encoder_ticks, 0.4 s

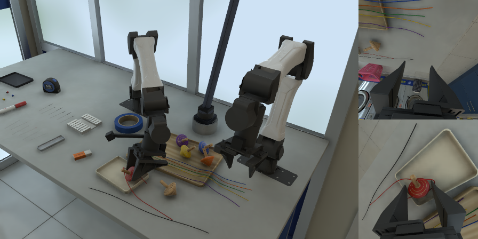R joints 53 27 100 40 106 -101, 395 -10 28, 36 1 -93, -44 -88 -18, 59. L joints -3 -18 114 67 89 1, 279 308 146, 30 0 -95, -6 100 -1, 60. Camera 933 603 750, -66 -52 -54, -63 78 2
2647,2352,3181,2501,3259,898,59,2018,1842,3341,2811,3065,2057,60

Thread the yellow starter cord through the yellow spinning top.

2652,2305,3122,2609,3263,908,58,2018,1842,3341,2811,3065,2057,60
